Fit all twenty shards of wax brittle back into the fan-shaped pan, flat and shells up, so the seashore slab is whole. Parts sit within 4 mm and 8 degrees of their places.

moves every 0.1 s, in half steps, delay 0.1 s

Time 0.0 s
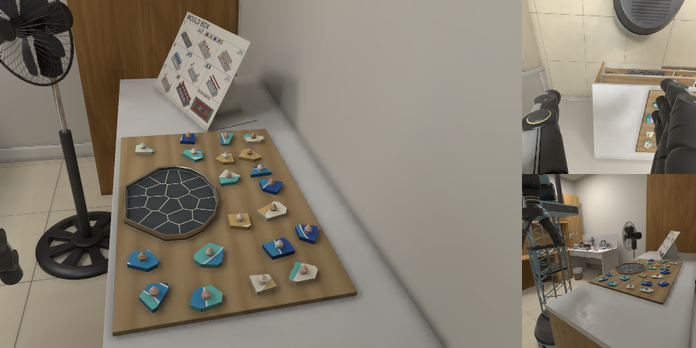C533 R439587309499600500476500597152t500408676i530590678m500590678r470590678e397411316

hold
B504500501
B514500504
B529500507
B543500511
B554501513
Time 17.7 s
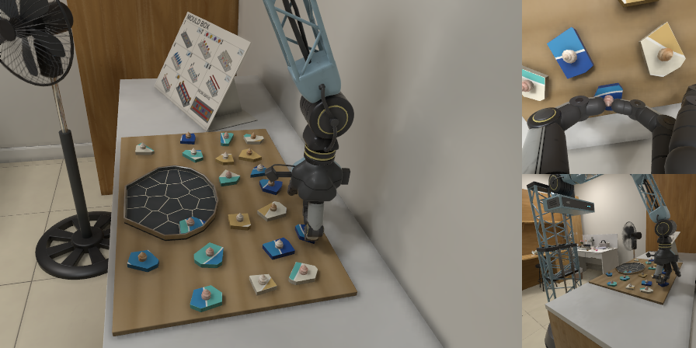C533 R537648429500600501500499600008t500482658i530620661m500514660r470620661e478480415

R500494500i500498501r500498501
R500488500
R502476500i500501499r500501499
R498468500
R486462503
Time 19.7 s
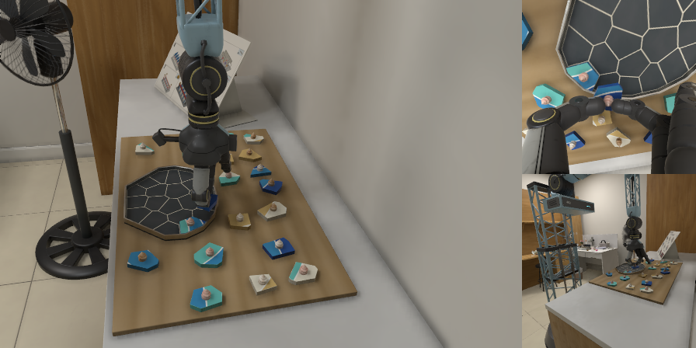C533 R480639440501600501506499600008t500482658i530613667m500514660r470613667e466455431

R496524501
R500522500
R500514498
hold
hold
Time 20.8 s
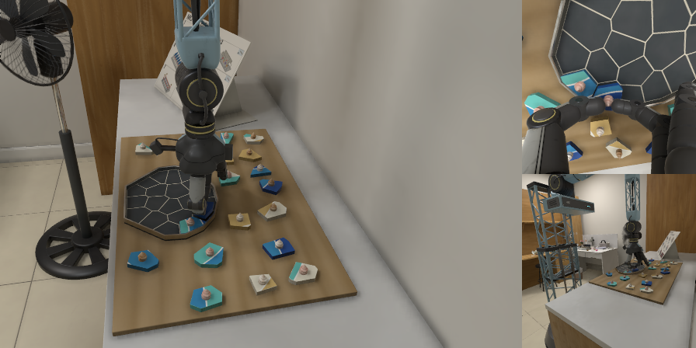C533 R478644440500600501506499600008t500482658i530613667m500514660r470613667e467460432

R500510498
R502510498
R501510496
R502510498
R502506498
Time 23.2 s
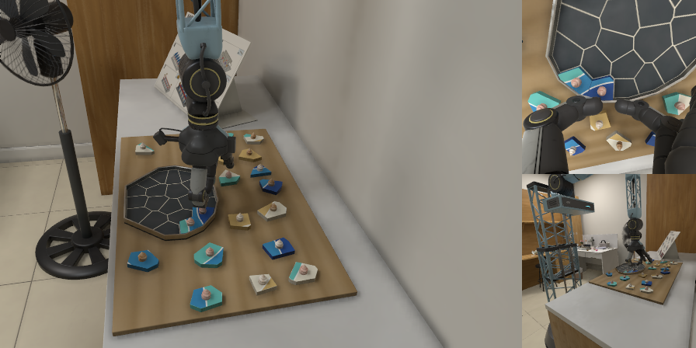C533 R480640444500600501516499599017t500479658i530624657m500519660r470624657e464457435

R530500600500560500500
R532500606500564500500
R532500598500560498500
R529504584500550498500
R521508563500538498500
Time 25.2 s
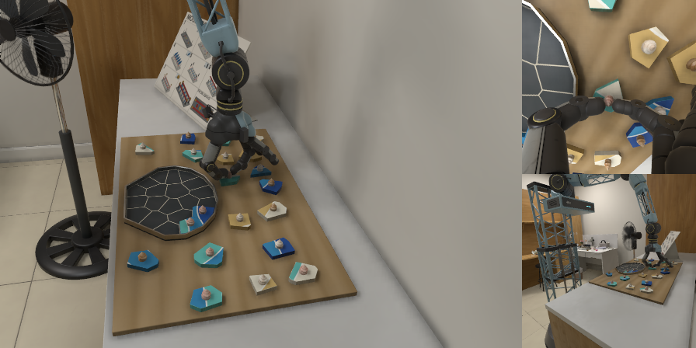C533 R490648478500600500578500562008t500483658i530624657m500514660r470624657e444474465

Rt500500499i500497503m500497498r500497503
Ri500495504r500495504
Rt500503498i500493506m500496498r500494505
Rt500503499i500492506m500497499r500493506
R500494498i500494505r500494505
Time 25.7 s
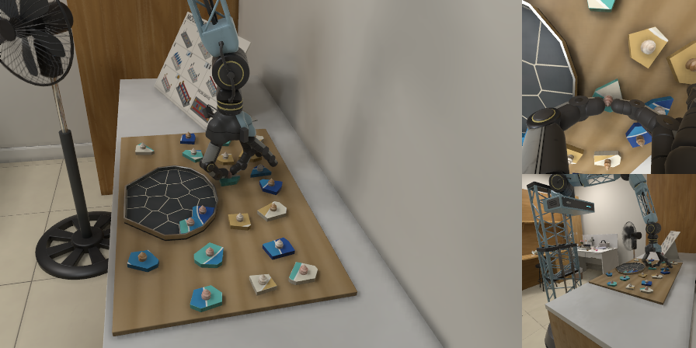C533 R490648478500600500578500562008t500482658i530619662m500513660r470619661e444474465

R500488498i500494505r500493505
R500478500
R500470498500498500500
R493464487500490500500
R484464473500478500500m500496498r500499501
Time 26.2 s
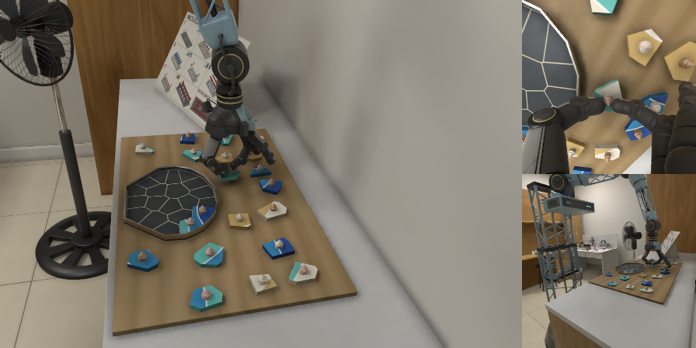C533 R490643478500600500577499563008t500483658i530612667m500514661r470611667e444470465

R473472448498462500500
R462482434498448500500
R452492416498434500500
R446496407500424502500
R445498399500420502500
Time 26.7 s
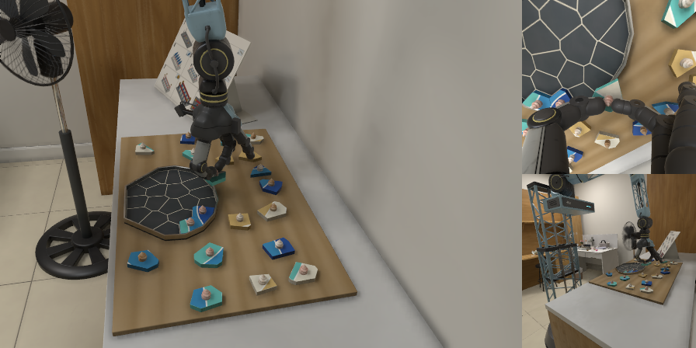C533 R481638462501600500544500590008t500483658i530612667m500513661r470611668e451459454

R445498399500420502500
R441500402500420502500
R442500406500422502500
R450500414498430500500
R459500427498442500500e519500463
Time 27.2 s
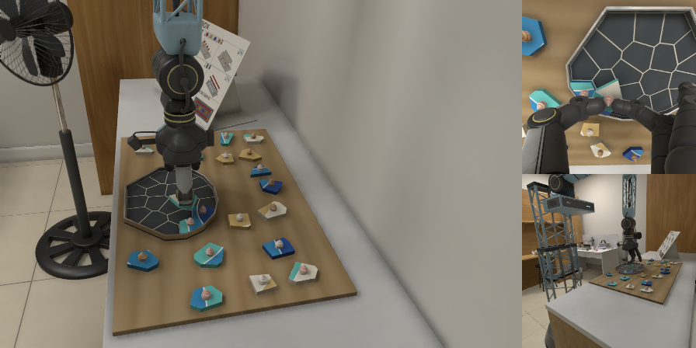C533 R467638437500600501474499597008t500483658i530612667m500513661r470611668e464454433

R469502447500458500500e516504470
R480506461500472502500e513508481
R489514478498484502500e507514496
R494522491498492500500e507522503
R498524498e505526505
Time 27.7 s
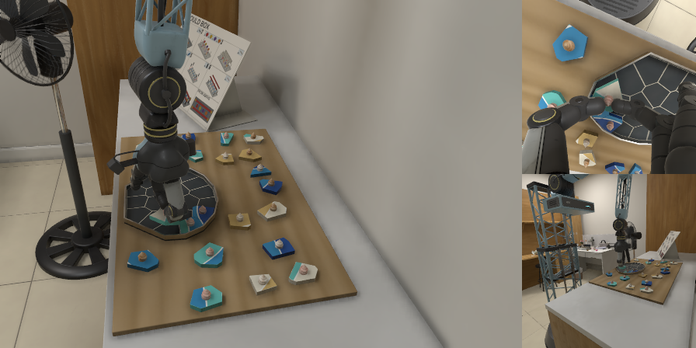C533 R461640426499600501447499585008t500483658i530612667m500513661r470611668e468455427

R500522498e505524503
R500514498e503514504
Re500506502
hold
hold
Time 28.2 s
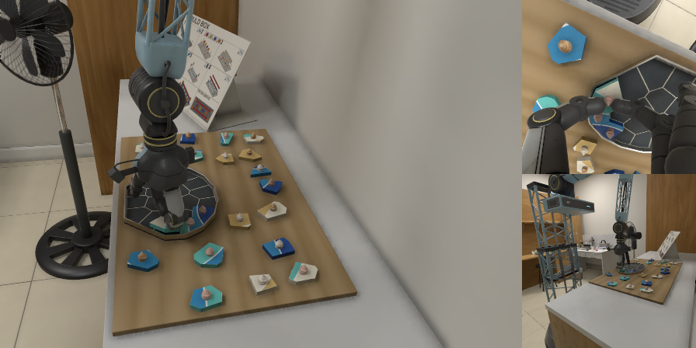C533 R461644426499600501447499585008t500483658i530612667m500513661r470611668e469460427

hold
R500500500
R500502502
R500506502
R500510500
R500510498
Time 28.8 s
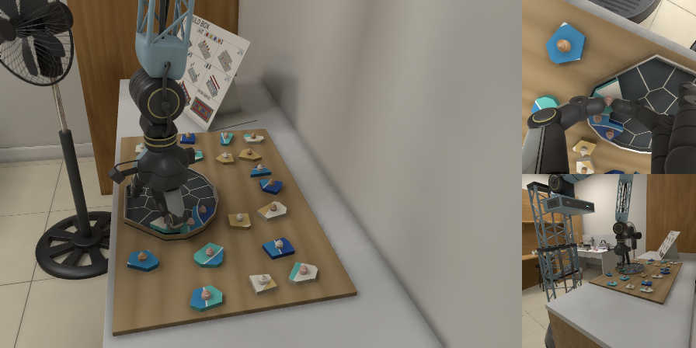C533 R461645426499600501447499585008t500483658i530612667m500513661r470611668e469460428

R500510498
R502510498
R502510498
hold
hold
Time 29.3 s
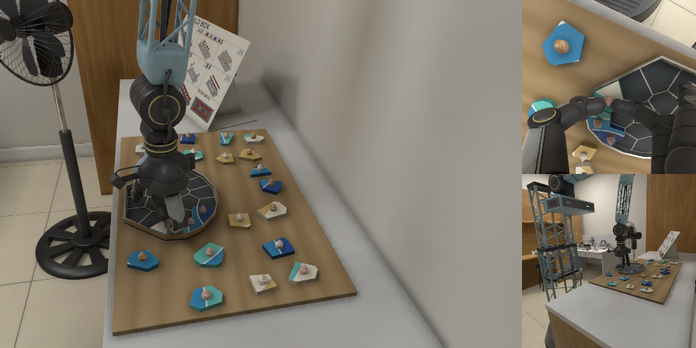C533 R462647426499600501447499585008t500482658i530612667m500513660r470611668e470463428

hold
Rt500502499i500501499m500497499
Rt500501500i500500499m500499500
Rt500499500i500500501m500501500
hold
Rt500498500m500502500
Rt500498500
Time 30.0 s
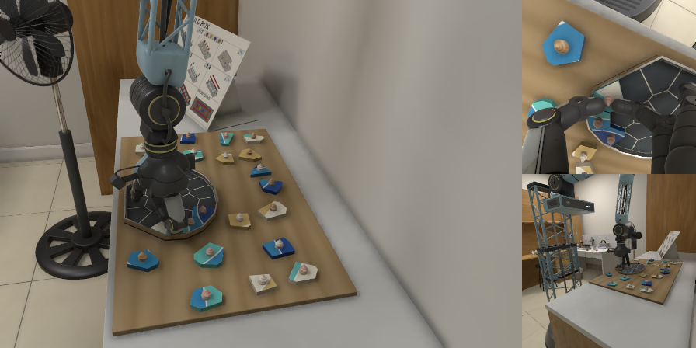C533 R461647426499600501447499585009t500482658i530612667m500514661r470611668e470463428

Ri500503498m500503500r500503498
Rt500500499i500508494m500502500r500508494
Ri500510492r500511492
Rt500498500i500509493m500503500r500510492
R500496500i500506495
R500488500i500503497r500503498
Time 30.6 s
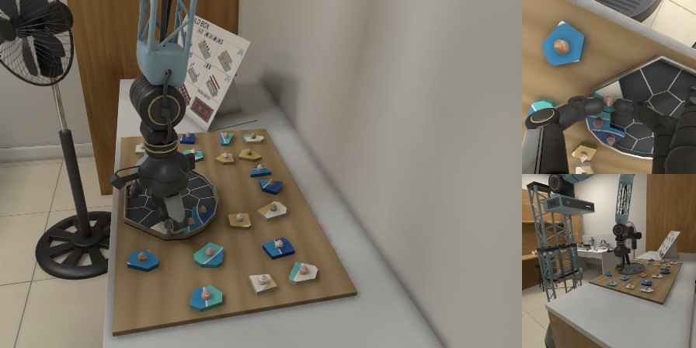C533 R461647426499600501447499585014t500480658i530623659m500518661r470622659e470463428

R502478498t500499500r500504496
R505472493500498500500i500502498r500503497
R509470484i500504496r500502498
R519474463500496500500
R534480438500492500500
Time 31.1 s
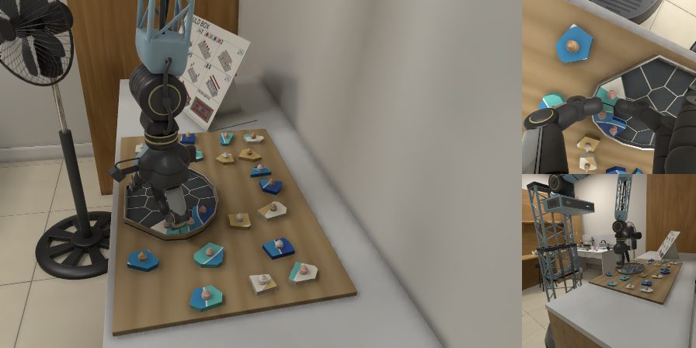C533 R463641424500600501446499584017t500479658i530622660m500519661r470624657e469458426

R551490408500488500500i500503497
R563496389500486500500
R568500380502486500500
R566500381502486500500i500503497
R558504392500488500500
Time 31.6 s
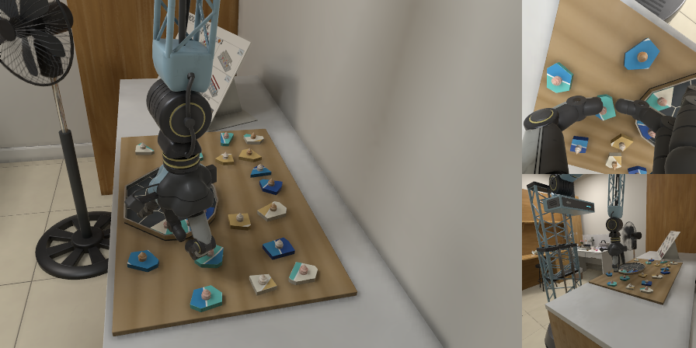C533 R477639398500600501437499577017t500479658i530621660m500519661r470625657e477455402

R549506410500490500500
R537508440500494500500i500503497
R523506461500496500500
R511504482i500503497
Ri500503497
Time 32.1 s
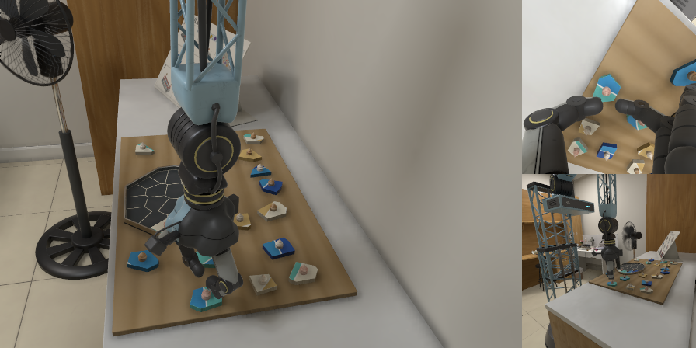C533 R487641381499600502431498573017t500479658i530619662m500519661r470625657e481456379

Ri500503497
Ri500503497
R500502500i500503497
R500510500i500504496
R498518500
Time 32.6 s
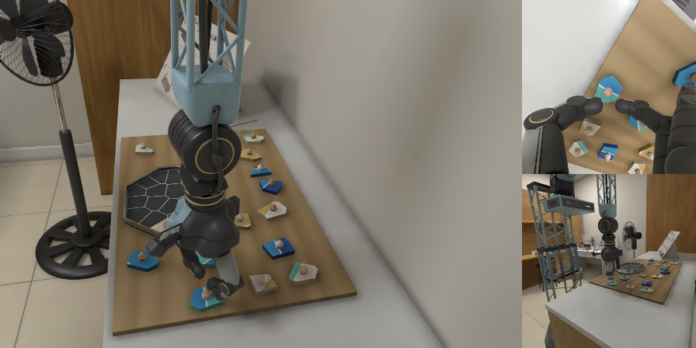C533 R487641380499600501431498573017t500479658i530616665m500519661r470625657e481457378

R498526500i500506495
R500530500t500502500i500509492m500497499
R500526500t500505500m500494499
R500518500
R500508500t500504500m500495500
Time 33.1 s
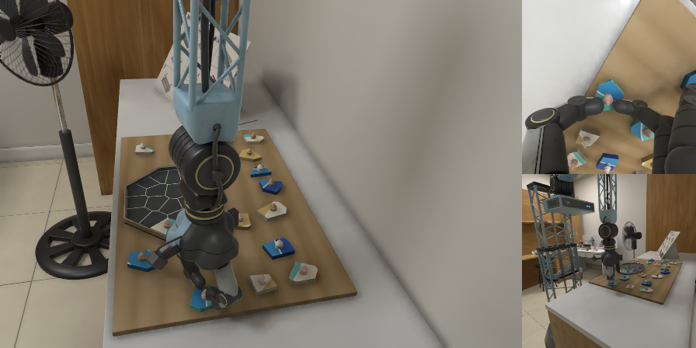C533 R487648381499600501431498573011t500481658i530619662m500516660r470625657e482463379

Rt500503500m500495500
Rt500500499i500505496m500498499r500499501
Ri500502498m500498498r500494505
R500502500i500499500m500498498r500493506
Rt500503499i500498502m500496499r500492506
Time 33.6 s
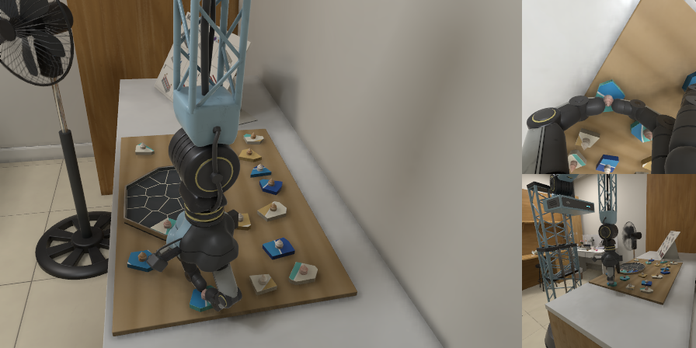C533 R487648381499600501431498573009t500482658i530620662m500514660r470622659e482464379

Ri500499500m500497499r500492506
R500494500
R500488500t500502499i500502499r500495503
R500476500
R500468500500502498500
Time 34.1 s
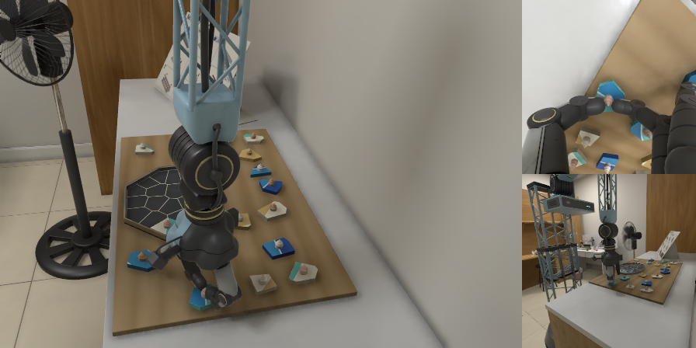C533 R487647381499600501431498573008t500482658i530614666m500514660r470611667e482463379

R499462506500512500500
R493466518498524500500i500498501r500500501
R492472530500542500500
R484482542500558500500i500497502
R481490549500574500500i500496503
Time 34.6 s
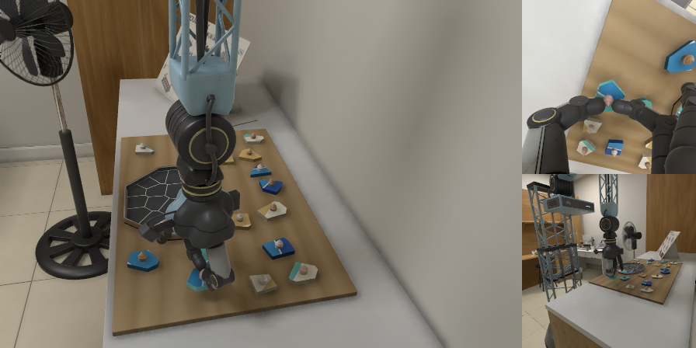C533 R486639385500600501449499586008t500482658i530614665m500514660r470611668e480455382

R479496555500584500500
R477500560500588502500
R478500562500588500500
R478500562500588500500e493500544
R478500562500588500500
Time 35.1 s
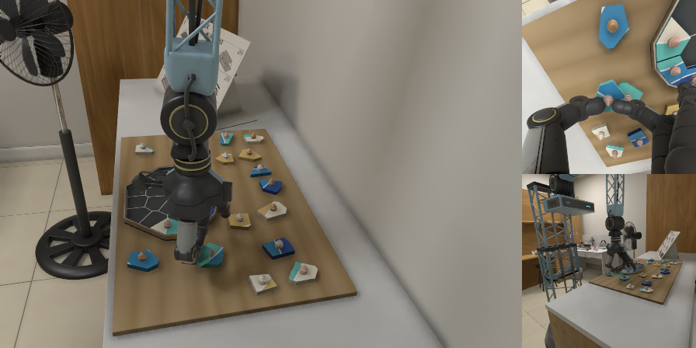C533 R480638400501600501521499598008t500482658i530611668m500514660r470611668e478454395

R477500560500592500500
R476500562500592500500
R476500562500590500500
R477500560500588500500
R477500560500588500500
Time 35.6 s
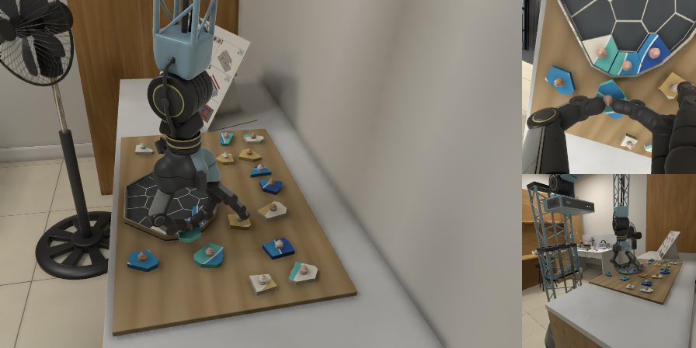C533 R474638416501600499585500552008t500482658i530611668m500514660r470611668e475454407

R477500560502588500500
R478500562502590500500
R479498557500588500500e495504517
R480498553500578500500e498506511
R483500546500564500500
